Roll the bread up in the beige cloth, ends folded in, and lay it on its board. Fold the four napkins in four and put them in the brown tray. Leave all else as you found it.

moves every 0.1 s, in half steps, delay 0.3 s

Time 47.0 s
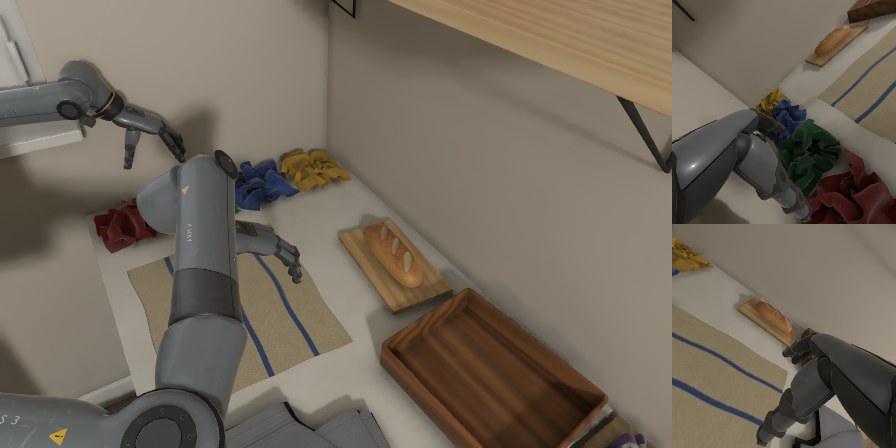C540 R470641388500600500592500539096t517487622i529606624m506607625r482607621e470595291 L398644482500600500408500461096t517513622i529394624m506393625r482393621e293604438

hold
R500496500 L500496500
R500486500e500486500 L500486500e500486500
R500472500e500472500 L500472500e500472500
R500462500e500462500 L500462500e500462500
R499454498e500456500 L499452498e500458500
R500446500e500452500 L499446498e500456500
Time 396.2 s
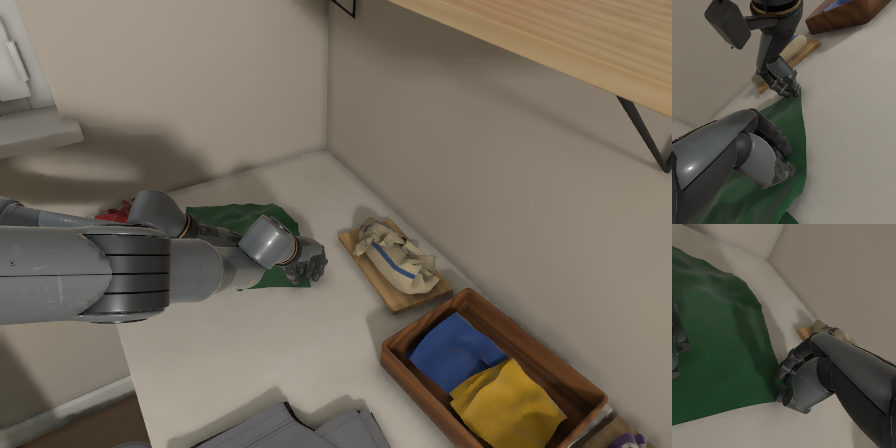C540 R486679423501600502553498585009t518534623i525560625m506560625r486561621e450582330 L447679422502600501411502454010t516466624i525440624m506440624r486439621e336621407

R524504482500494500500t499498500 L522504466500496500500
R524504482500494500500t498498500 L523504465500496500500
R523504480500492500500 L523504465500496500500
R523504480500492500500 L522504466
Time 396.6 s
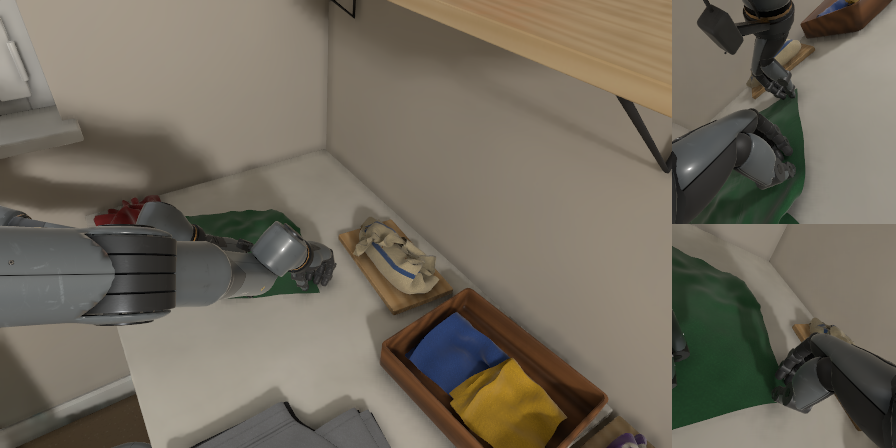C540 R490679420501600502549498587011t517533624i525560625m506560625r486561621e452581328 L452679415502600501412502452010t516467624i525440624m506440624r486439621e341623402

R520504480500494500500 L522504466500498500500t502501500
R519502478500494500500 L522504466500496500500
R520504477499494498500 L520504464500496500500
R520504477500494500500 L522504463500496500500
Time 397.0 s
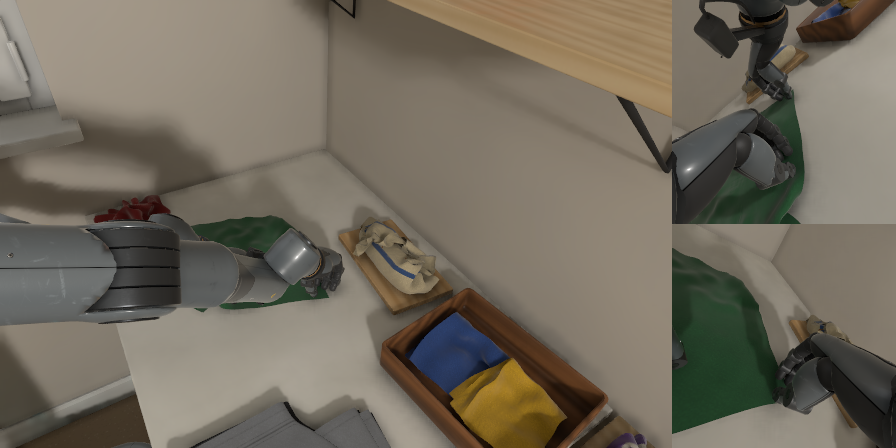C540 R495680416501600502544498590011t516533623i525560625m506560625r486561621e454579328 L457679408502600501413502450010t517467624i525440624m506440624r486439621e346623398

R517504477500494500500t500499501 L520504464
R519504478500494500500 L520504467500496500500
R519504478500494500500 L522504466t500502501
R519504478500494500500 L522504466500496500500
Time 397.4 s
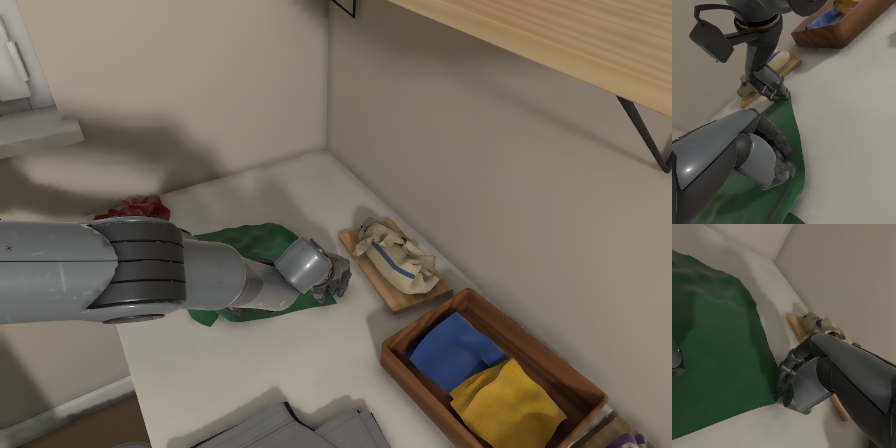C540 R499680411501600502540498592011t516533623i525560625m506560625r486561621e456577326 L462679400502600501415502448010t517467623i525440624m506440624r486439621e351624393

R517504477500494500500 L520504464
R517504477500492500500 L520504464500498500500
R519504475500494500500t500497500 L520504464500496500500
R519504478500494500500 L520504464
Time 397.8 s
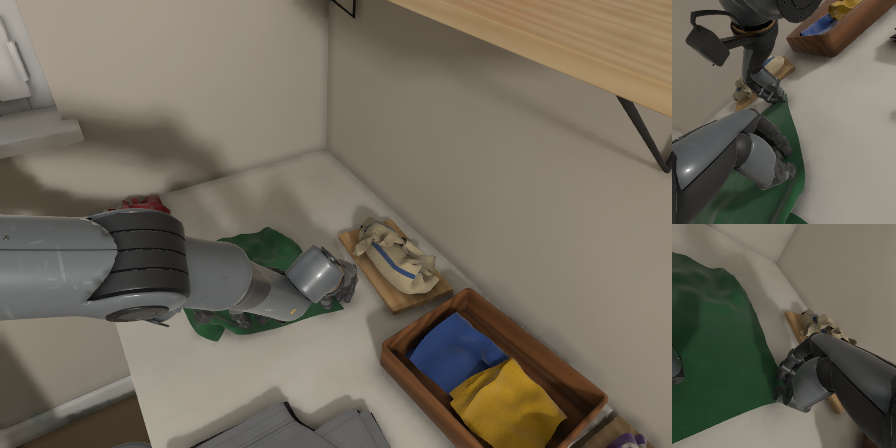C540 R503680407501600502536498593010t517534624i525560625m506560625r486561621e457575326 L466679393502600502416502446010t517467624i525440624m506440624r486439621e356623389

R514504482 L517504472500498500500t501501500
R507504492500498500500
hold
hold
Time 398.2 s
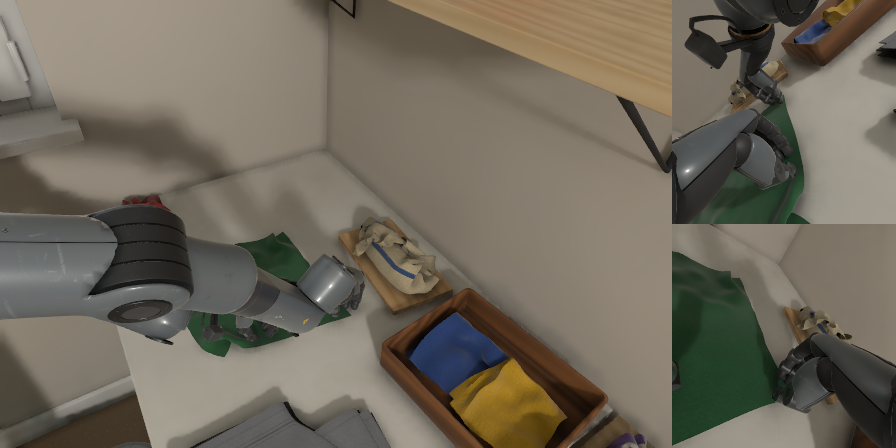C540 R506680402501600502531497595010t517533623i525560625m506560625r486561621e458574325 L471679385502600502417502444011t517467624i525440624m506440624r486439621e362622385

R501486494 L498484507t500501500e497504515
R500470490t499496501i500502500m500502500r500502500 L495466514t500503500i500497500m500497500r500498500e493506530
R497460487500506500500t500498500 L491462524e487504543
R490464480498512501500i500502500m500503500r500502500 L483470533499504498500i500496500m500496500r500497500e483504553
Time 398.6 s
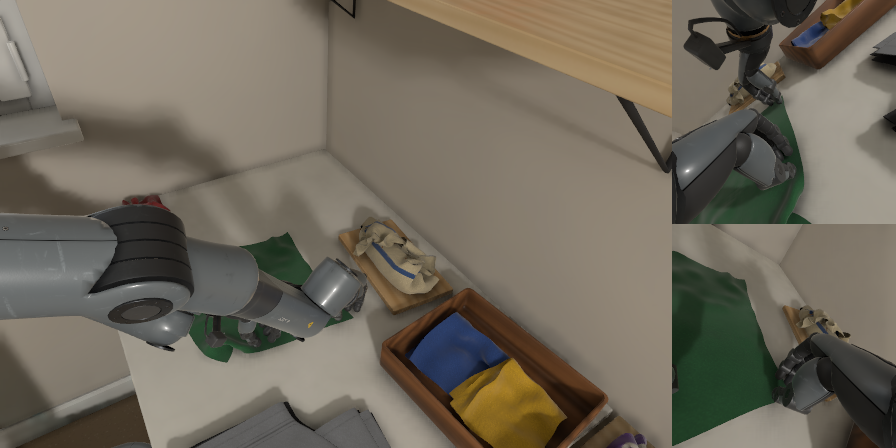C540 R507680401501600502530497595011t517533623i525560625m506560625r486561621e458574325 L472679383502600502418502443010t517467624i525440624m506440624r486439621e363622385

R487468473498516501500t500498500i500504500m500504500r500504500 L478480544t500502500i500497500m500497500r500497500e478502567
R487474470498520501500t500499500i500502500m500502500r500502500 L476486551500504500500t500503500i500497500m500497500r500496500e481498577
R486480468498522501500t500495500i501505500m500505500r500505500 L476490554498504501500t500504500i500496500m500496500r500496500e479494574
R479484473500522500500t500499500i500502500m500502500r500501500 L476490554498506501500e474494555
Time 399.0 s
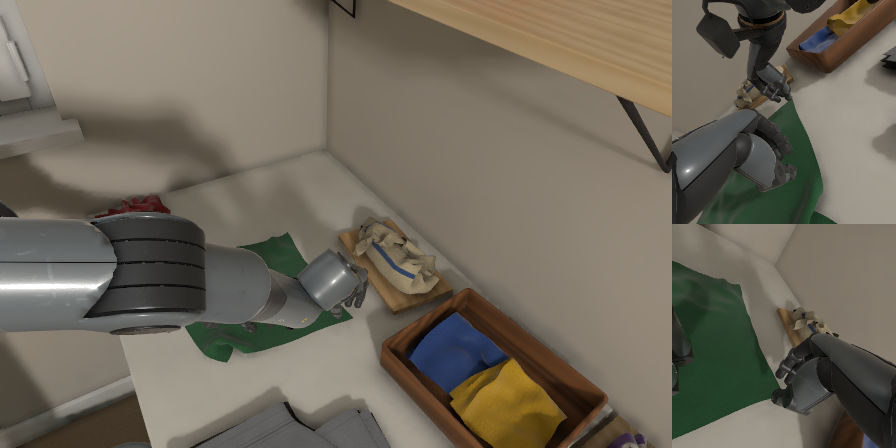C540 R506673398501600502535498594016t517530624i525562625m506562625r486563621e464568315 L470672388502600501417503444016t517470624i525437624m506437624r486437621e360623393

R471490479500522500500t500494500i501506500m500506500r499506500 L476490554t500504500i500496500m500496500r500496500e471494537
R466496485501524502500t500499500i500501500m500501500r500502500 L476490554500504500500
R460500490501524502500t500493500i501506500m500506500r499506500 L474492555500504500500t500505500i500495500m500495500r500495500
R458504494500522500500t500499500i500501500m500501500r500501500 L476494554500504500500t500503500i500498500m500498500r500498500
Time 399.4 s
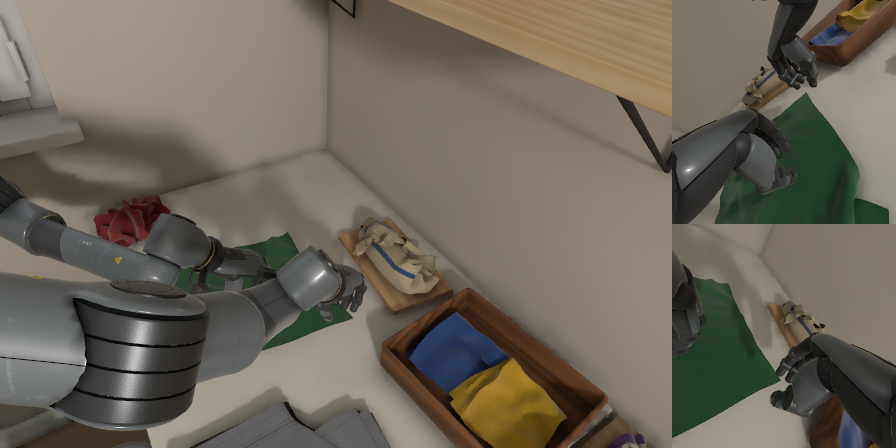C540 R503668392501600501549499587023t517527624i525567625m506567625r486567621e466571298 L464669399502600501415502447024t517473624i525433624m506433624r486433621e355622408

R459506496500522500500t500494500i501506500m500506500r499506500 L476498554t500505500i500495500m500495500r500495500
R458506497500522500500t500499500i500501500m500501500r500501500 L477502555500502500500t500503500i500498500m500498500r500498500
R457506500500522500500t500494500i501506500m500506500r499506500 L477506555t500505500i500495500m500495500r500495500
R457508503500522500500t500499500i500501500m500501500r500501500 L478506554t500503500i500498500m500498500r500498500
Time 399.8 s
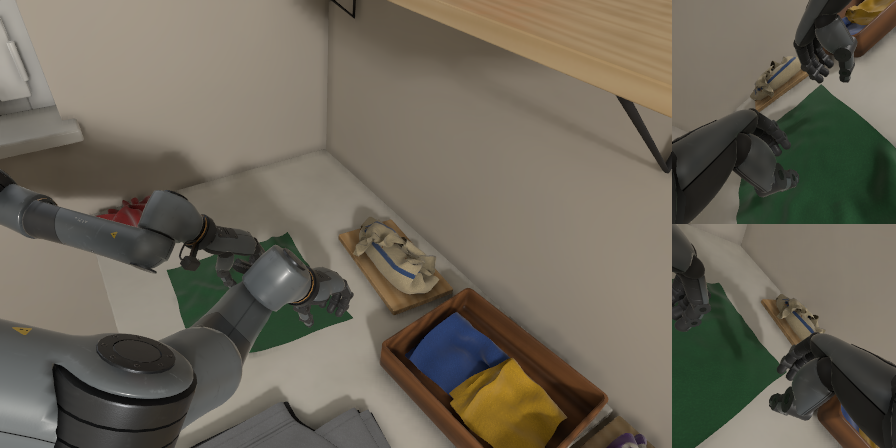C540 R495667389501600501564498577033t516522624i526571625m506571625r485572621e464577291 L459668411502600500414502450033t517478624i526428624m506428624r485428621e348621415

R456510506500522500500t500494500i501506500m500506500r499506500 L478508554t500505500i500495500m500495500r500495500
R458514507498522501500t500499500i500501500m500501500r500501500 L478510554t500502500i500498500m500498500r500498500
R460518510498522501500t500494500i501506500m500506500r500506500 L480514550t500505500i500495500m500495500r500495500e484486525
R468524511500520500500 L484520542
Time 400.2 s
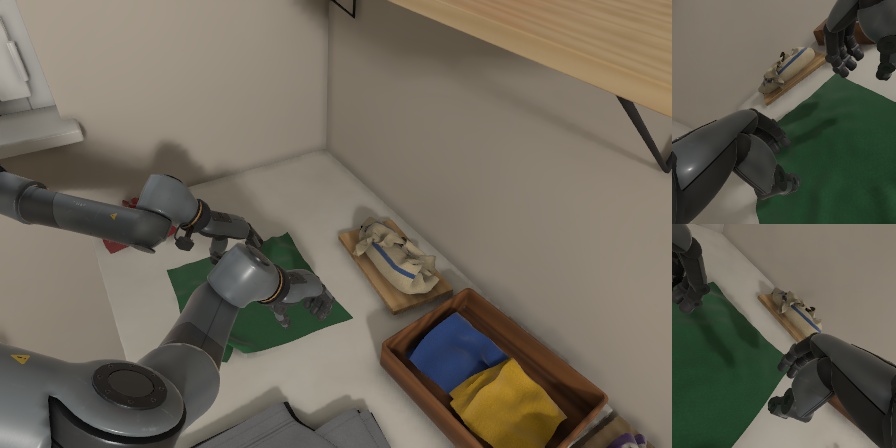C540 R486668389501600501576498565041t516518624i526576625m506576625r485576621e461583289 L454668423502600500413502451042t517482624i526424624m506424624r485424621e342619420

R478532507500514500500e485522524 L487532533
R485532504i500501500r500501500 L492538519
R493522500500502500500 L496526508
hold
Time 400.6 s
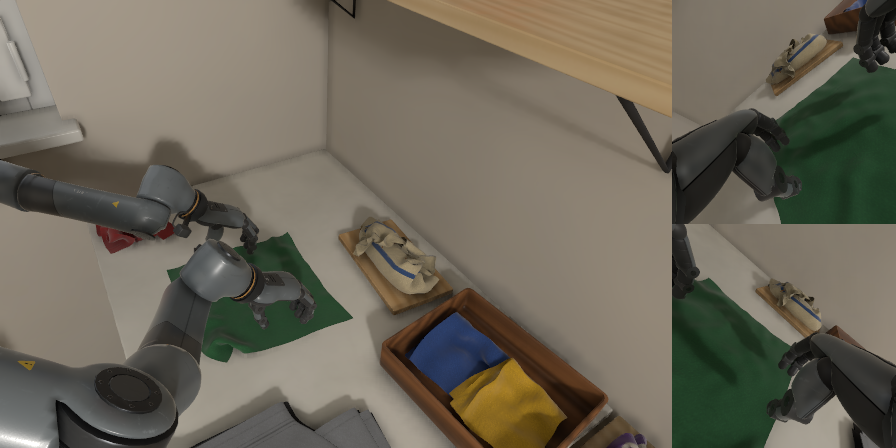C540 R477672391501600501586499551051t516514624i527581625m506581625r484581621e457590293 L450672434502600500413502451051t517487624i527420624m506419624r484419621e338616424

hold
hold
R500502500 L500500500500500503500
R500510503 L503508498
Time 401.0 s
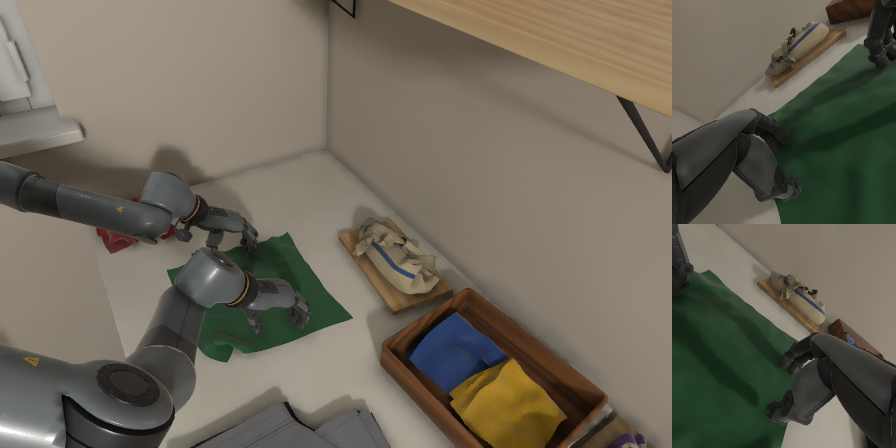C540 R475677392501600501587499549053t516512624i527582625m506582625r484582621e456592295 L449677437502600500413502451053t517488624i527419624m506418624r484418621e337616424

R498518501498500501500 L506516498500500503500
R500518500 L502514499500500503500
R500512500 L500510500
R499510498t501500500 L500508500
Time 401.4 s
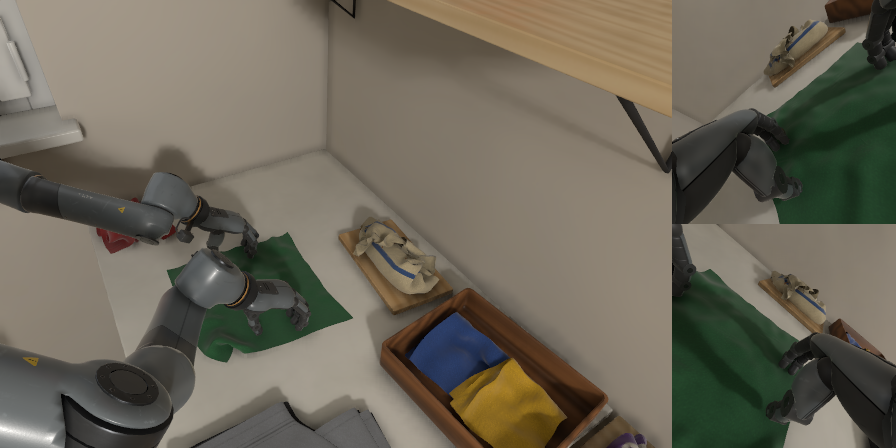C540 R475678392501600500587499549054t516512624i527582625m506582625r484582621e455593296 L449678436501600500413501451053t517488624i527419624m506418624r484418621e338616424

L500508500
L500510500m500500501
Li500499501
R500508500t502500500m500500499 Lm500499501
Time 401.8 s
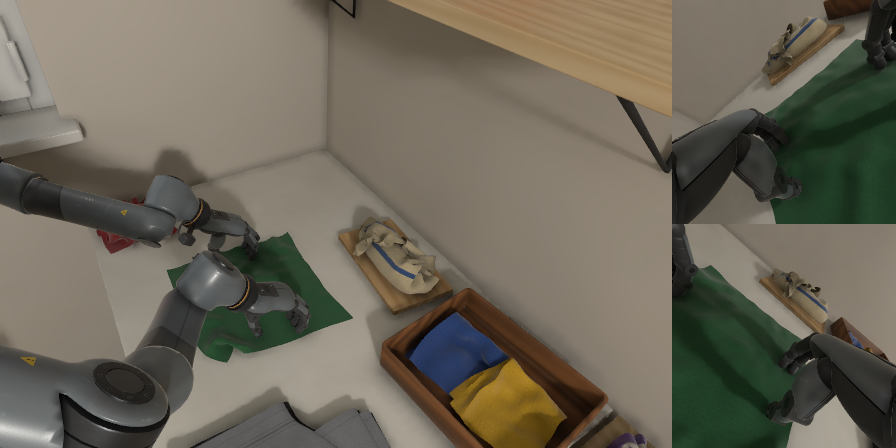C540 R475679392501600500587500549054t516512624i527582625m506582625r484582621e454593297 L449679436500600500413500451053t517488623i527419624m506418624r484418621e339616424

Rt501502500i500498500m500498500r500498500 Lt500498500i500502500m500501500r500502500
R500508500t501506500i500497500r501494500 L500508500t500494500i500503500r501506500
Rt501512499i500493499m500497500 Lt501489499i500506499m500503499
Rt502517498i499491499m500495499r500495500 L498508501t501483498i499509499m500504499
R502508499500502497500t502516498i499491499m500494499r500496500 Lt501485498i499509499m500505500r500503500
Rt501513498i499493499m500494499r500495500 L498508501500500500500t501488498i499508499m500506500r500504500
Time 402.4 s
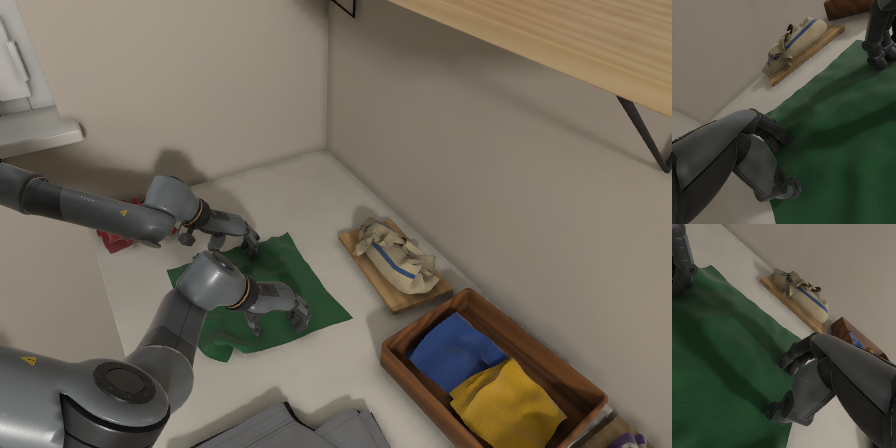C540 R475679392500600500587500549052t516512624i527581625m506581625r484580621e454593297 L449679436500600500413500451052t516487623i527419625m506419624r485421621e339616424

Rt501509499i500493500m500494500r501494500 Lt501492499i499507500m500506500r501506500
Ri500495499m500495500r501494500 Lt500494499i500506500m500505500r501506500
R499508498t500504499i500495499m500495500r500495500 L497508500i500505500m500505500r500505500
Rt500502500i500497500m500496500r500495500 Lt500497500i500504500m500504500r500505500
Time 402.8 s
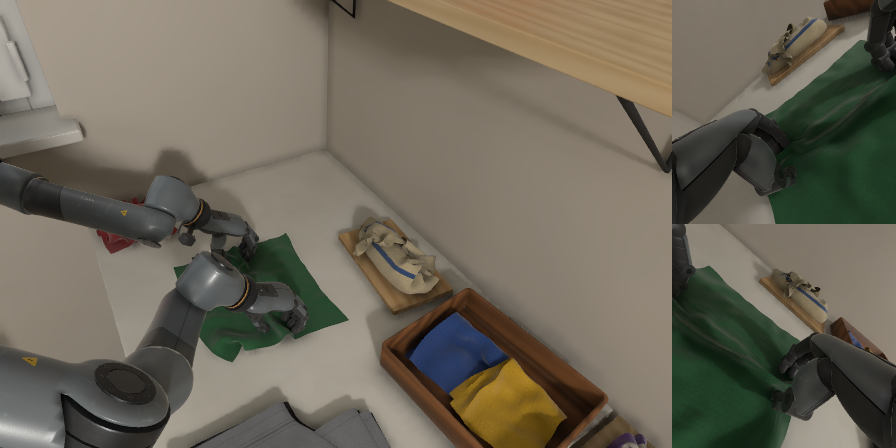C540 R475679392501600500588499548027t518529622i526571624m506575624r485574621e454594297 L449679436501600500413501451027t518470622i526429624m506425624r485426621e339616424

R499508498500500500500i500498500m500497500 Li500503500m500504500
Rt500502500i500497500m500497500r500497500 Lt500498500i500503500m500503500r500504500
R500508497t500504499i500496500m500497500r500497500 L498510501500500500500t500497500i500503500m500503500r500503500
Rt500505499i500496500m500497500 Lt500497499i500503499m500503500r500503500
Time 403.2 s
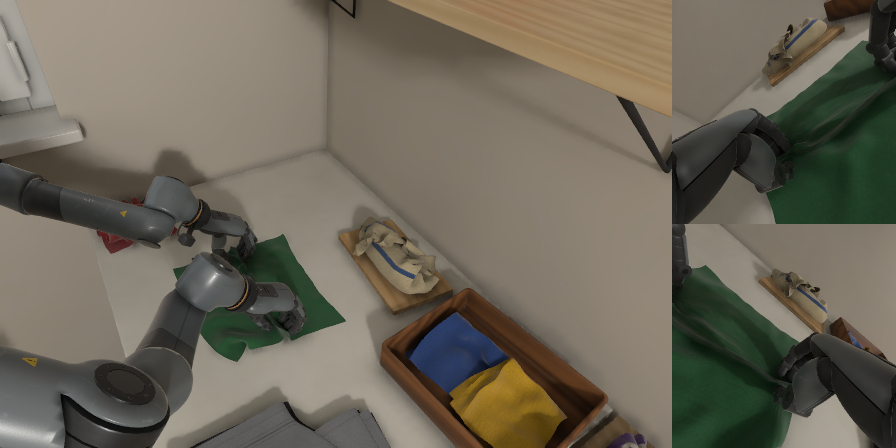C540 R475680392502600500588498548015t518535621i525565623m506568623r486567621e454594297 L449680436501600500413501451015t518465621i525435623m506431623r486433621e339616424

R500508497500500500500t500505499i500496500m500497500r500498500 L497510500t500496499i500504499m500503500r500503500
Rt500504499i500496499m500497500r500498500 Lt500495499i500504500m500503500
R499510498t500504499m500497500r500497500
Ri500497500m500497500r500497500 Lt501496499i500504500m500502500r500502500
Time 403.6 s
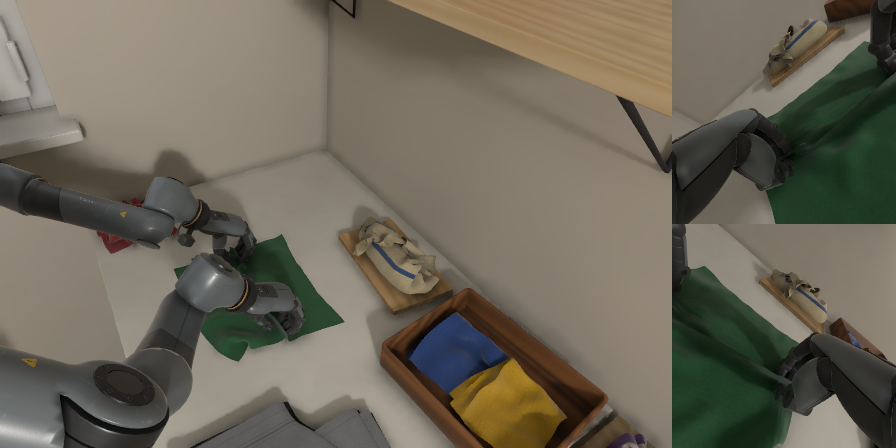C540 R475680392502600501587498548008t518539620i525561623m506565623r486563621e454594297 L449680436502600501413502451009t518462621i525438623m506435623r486437621e339616424

R498508497500500500500 L497510500501500502500t501496499i500504499m500502500r500503500
Rt500503499r500498500 Lm500503500
R500510497t501504499i500497499m500498500r500498500 Lt500496499i500504499r500502500
Lt500495499
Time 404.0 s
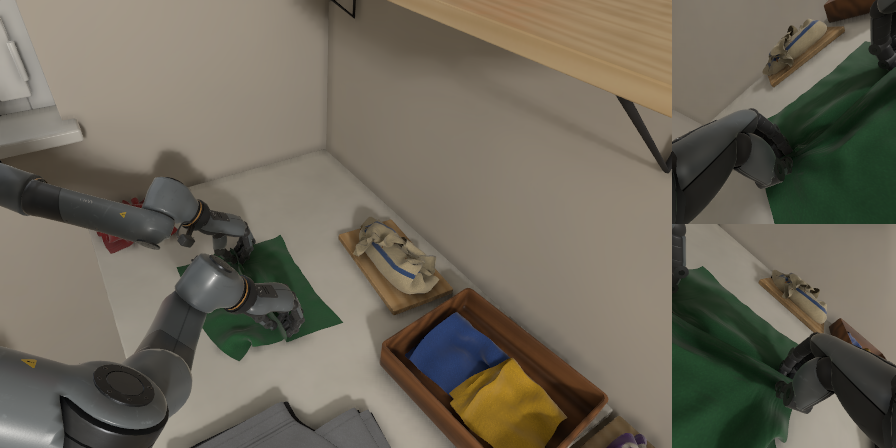C540 R475680392503600501587497549001t518542620i525558622m506561623r486560621e454594297 L449680436502600501413502451001t518458620i525442623m506438623r486439621e339616423

Rt501505499i500497499m500498500 Lm500502500r500502500
Rr500499500 L497510500500500500500i500505499
Ri500496499m500497500 Lt501495498
Lt501494498i500506499m500502500r500501500
R499508498
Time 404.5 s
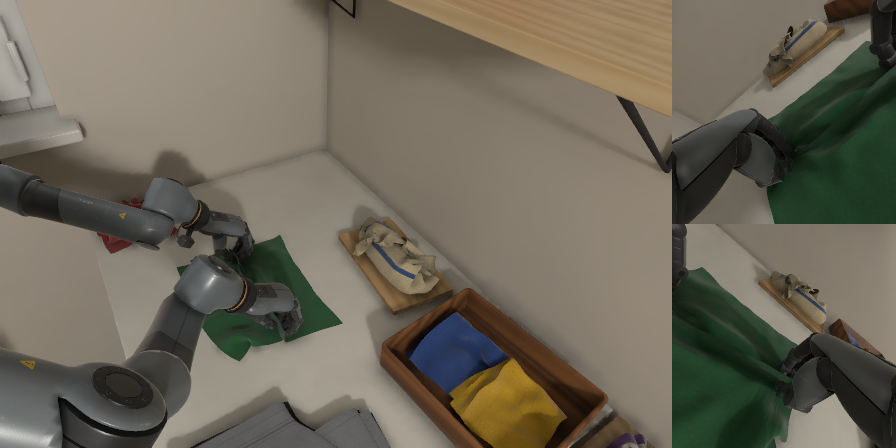C540 R475680392503600502587496549001t518542620i524558623m506560623r486557621e454594296 L449680436502600501413503451000t517457621i525442623m506441623r487443621e339617423

Rt500506499r500499500 Lm500502499r500501500
R500510497500500500500 Lt501493497i500506498m500503499r500501500
Ri500495499m500497499 Lr500501500
Rt501506498i500494499m500496499r500499500
hold
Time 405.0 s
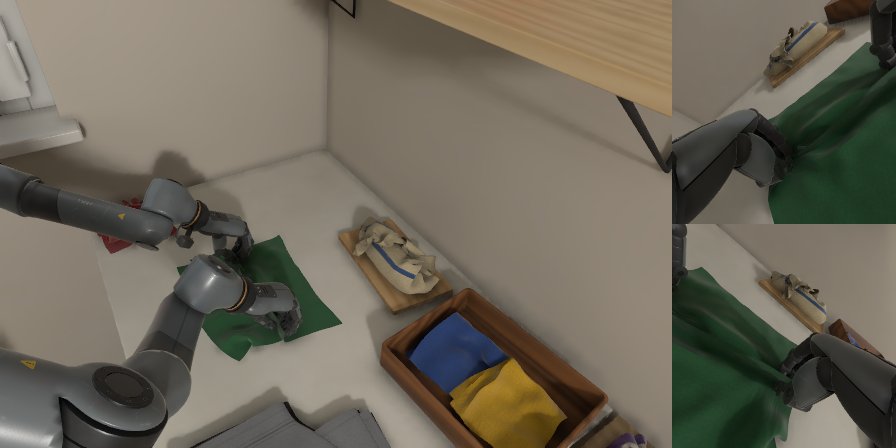C540 R475680392503600502587496549000t518542621i525558623m506560624r487556621e454594296 L449679436503600502413504451000t517458621i524443624m506442623r487445621e338617423

Rt501507497i499493498r500499500
R500508497t501510496i499492497m500495498r500499500 L498508501t501490497i499507498
R500492497t501512495i499491497m500494498r500499500 L498492501t502488496i499508497m500503499
R502474499t501513495 L498474501
R506460501r500499500 L503460500t502487495i499510497m500504499r500501500
R503456498 L503456498500498500500
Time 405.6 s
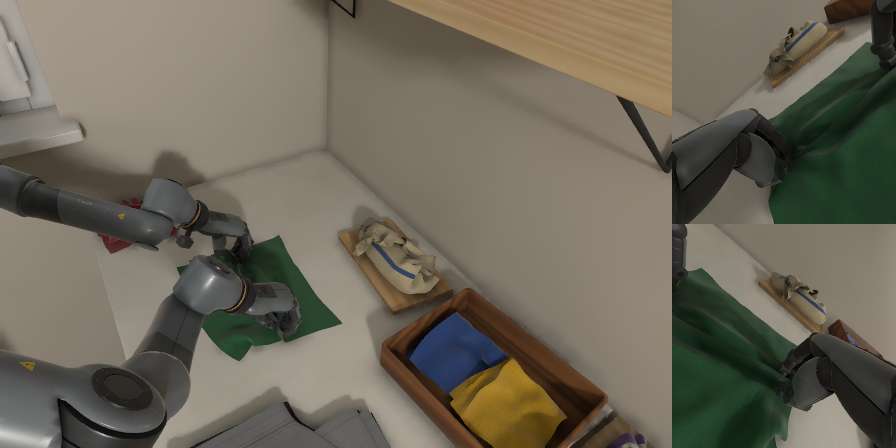C540 R475679392504600502587496549000t518542621i524557624m506559624r487555621e454595296 L449680436503600502413503451000t517458621i524443623m506443623r487445621e338617423

R505456496498498501500i499490496m500494498r500499500 L504456499
R508458497e518472491 L506458498501498502500t502486495i499510496m500505498r500502500
R509458498t501514495 L509460498
R509458498498498501500 L507458500498498501500t502486494i499511496
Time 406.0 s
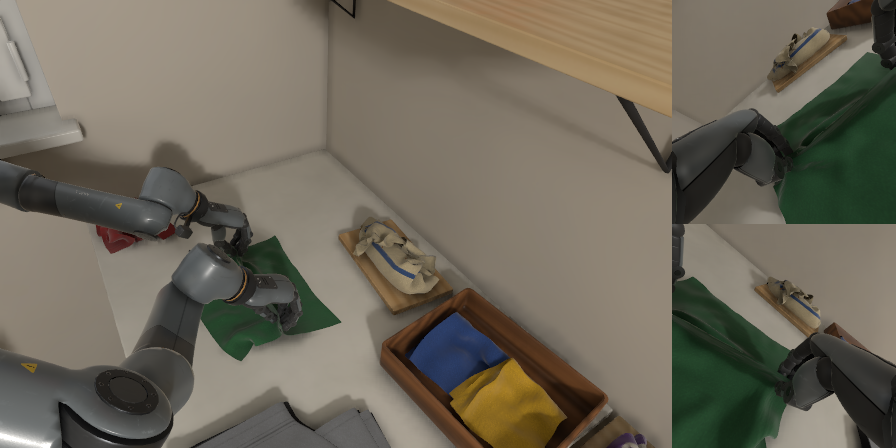C540 R476671392503600502587496549000t518542621i524557624m506558624r487554621e457591293 L450671436503600501413503450000t517458621i524443624m506443624r487446621e338616425

R507458500 L507458500t502486494m500505498
R509458498500498500500i499489496r500499500 L510458500500498500500
R513460500500498500500m500493497 L513460500
R518462501500498500500e514474495 L516462501500498500500t502485494
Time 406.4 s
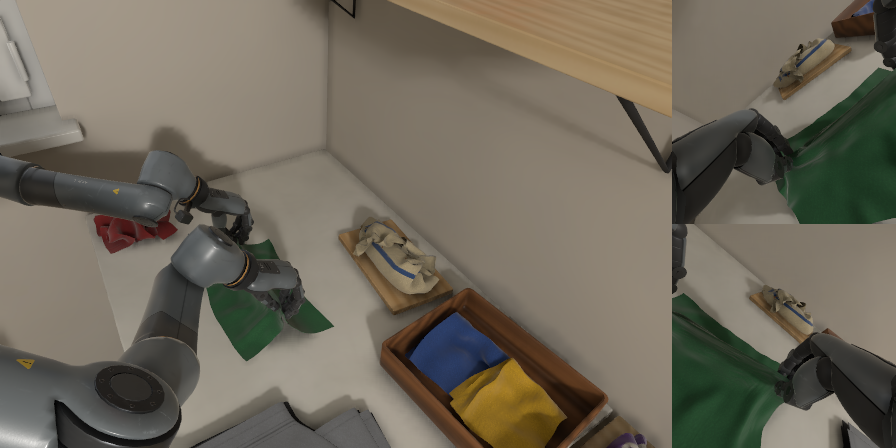C540 R477663391502600501587497550000t518542622i524557624m506558625r487553621e459586291 L451663436502600501414502449000t518457622i524443624m506443624r487448621e339615426

R520462503500498500500 L520462503
R521462501500498500500t501514494 L520462503501498502500r500501500
R521464501500498500500 L521464504m500506498
R522464503500498500500 L521466504500498500500
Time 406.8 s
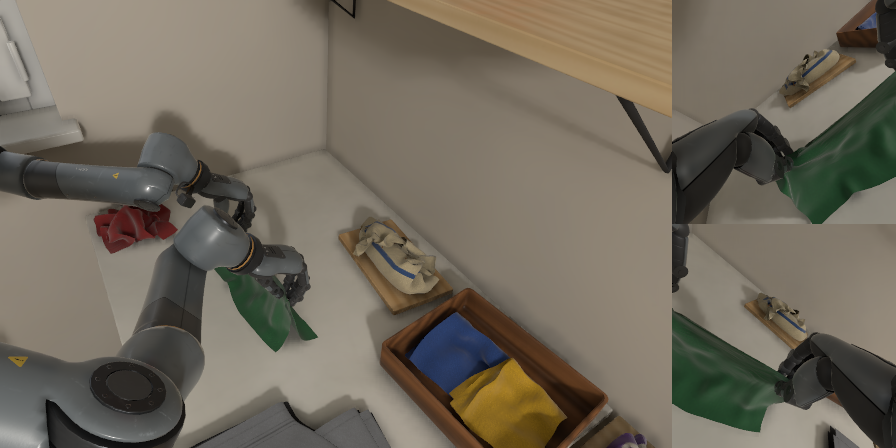C540 R480654391502600501586497551000t518542622i524558624m506558625r487553621e462582290 L454654436502600501415502448000t518457622i524443625m506443624r487448621e342615427

R525470503500498500500 L525470506i499512496
R528474507 L529474508502498499500
R533480510 L533480510
R536484510502500499500e507484512 L534484512t502484493i499512495r500501500e533492513
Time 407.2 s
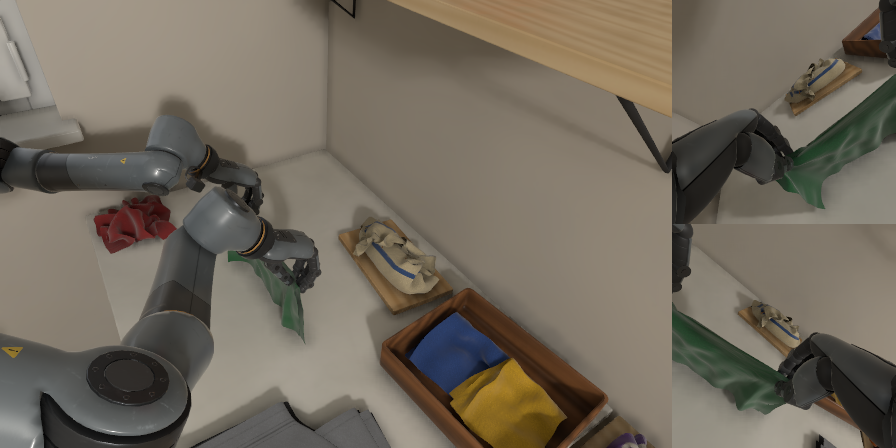C540 R485646392502600501585497553000t518542622i524558624m506558625r487552621e464577289 L458646437501600502415502447000t518457622i524443625m506444624r487449621e348615428

R537486512 L537486512500500497500
R536490510 L535490513
R523494507 L522494509m500506497
R507496502500500497500
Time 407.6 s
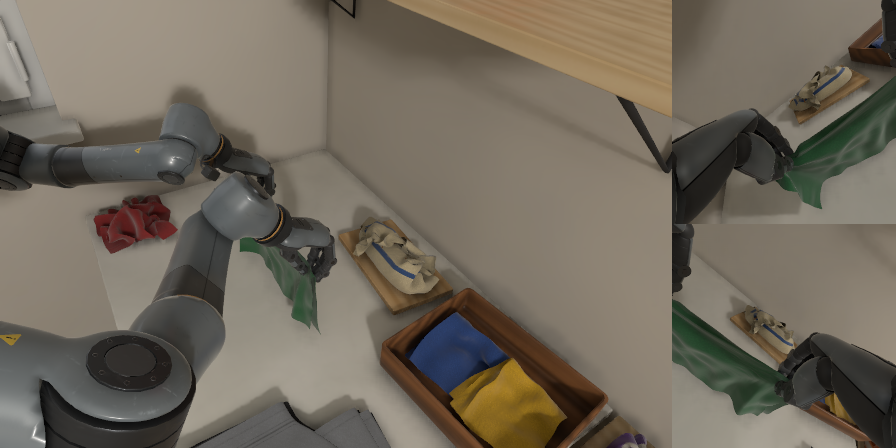C540 R492641394503600501585497553000t518542622i524558624m506558625r487552621e465574290 L465642439502600502416503446000t517458622i524443625m506444624r487449621e356614430

hold
hold
hold
R502502499
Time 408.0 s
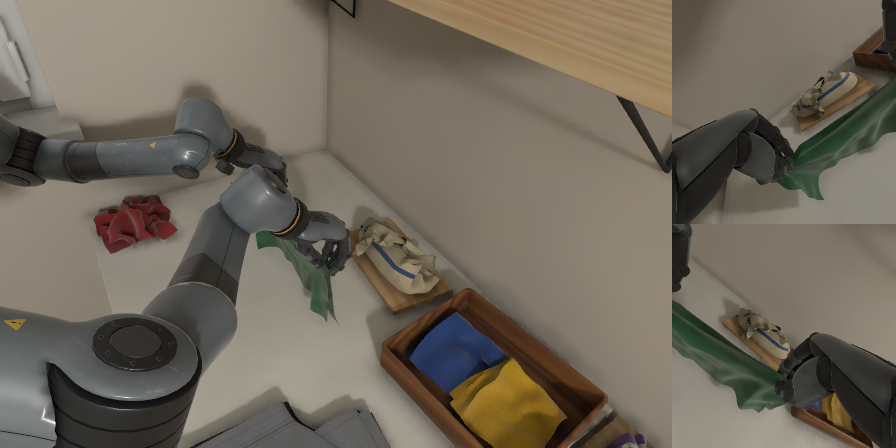C540 R497640396504600502585496553000t518542622i524558624m506558625r487552621e466573292 L471640441503600502416504446000t517458622i524443625m506444624r487450621e360613431

L500502500
L500502500
hold
hold
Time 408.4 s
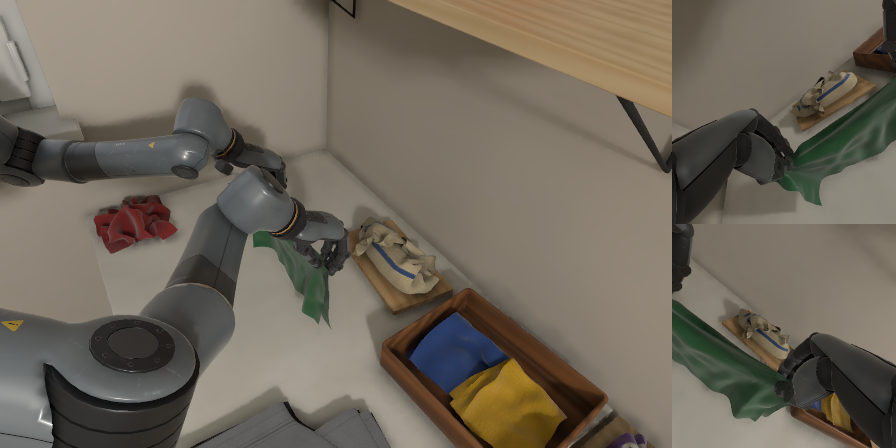C540 R497640395504600502585496553000t518542622i524558624m506558625r487552621e466573292 L470640441503600502416504446000t517458622i524443625m506444624r487450621e360613431

hold
hold
hold
hold
